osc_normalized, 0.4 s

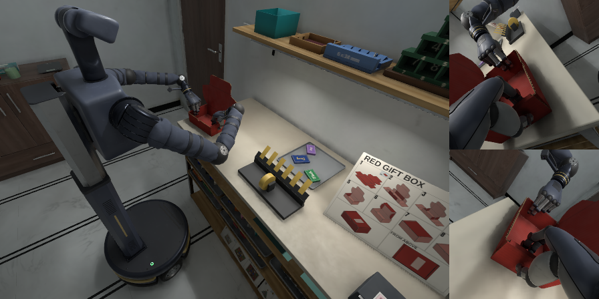R 568 -66 48, 1 17 -98, 3 98 17, 16, tips 15 36 123, 24 67 125, 5 67 124, -10 42 57, -21 41 51. L 560 145 43, 0 -16 -99, 5 99 -16, 3, tips 16 -36 123, 19 -54 125, 6 -54 124, -10 -43 56, -22 -42 50. Base. Camera -146 -823 807, 53 52 -67, 71 -70 2

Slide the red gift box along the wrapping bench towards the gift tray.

[-0.003, -0.001, 0.002, 0.031, 0.005, 0.000, 1.00, 0.020, 0.164, -0.077, -0.016, -0.096, -0.027, 0.004, -0.086, -0.032, 0.002, -0.014, 0.026, -0.002, -0.012, 0.031, 0.000, 0.000, 0.000, 0.000, 0.000, 0.000, 1.00, -0.010, 0.002, 0.007, -0.001, -0.019, 0.012, 0.000, 0.000, 0.000, 0.000, 0.000, 0.000, 0.000, 0.000, 0.000, 0.000, 0.000, -0.001]
